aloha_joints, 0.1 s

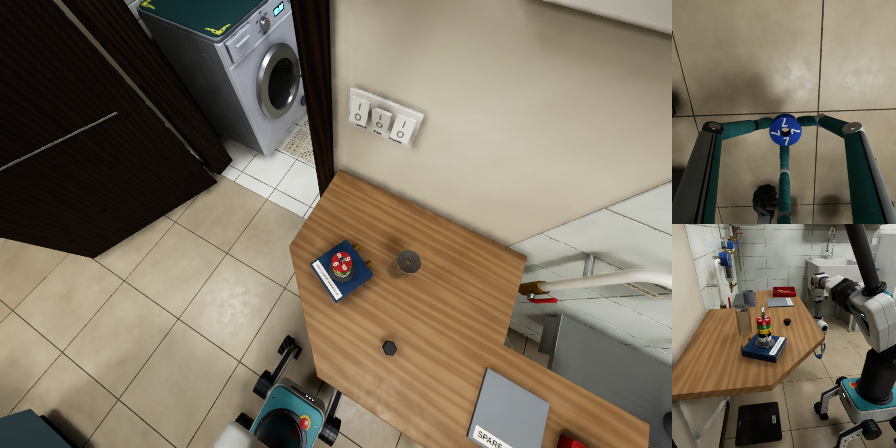R joints -6 91 -60 89 -100 -7 43, 118 -564 233, 0 0 -100, -84 54 0, 39, tips 0 -24 199, 24 14 199, -22 14 199. Torso joints 30. Base. Camera 480 17 1460, 31 18 -93, 48 -88 -1
[-0.110, 1.580, -1.042, 1.555, -1.741, -0.120, 0.744, 0.22, 0.000, -0.024, 0.199, 0.024, 0.014, 0.199, -0.022, 0.014, 0.199, 0.030, 0.000, 0.000, 0.000]

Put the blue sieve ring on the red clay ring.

[-0.115, 1.591, -1.050, 1.566, -1.705, -0.136, 0.713, 0.14, 0.001, -0.010, 0.195, -0.005, -0.001, 0.188, 0.003, 0.004, 0.191, 0.030, 0.000, 0.000, 0.000]
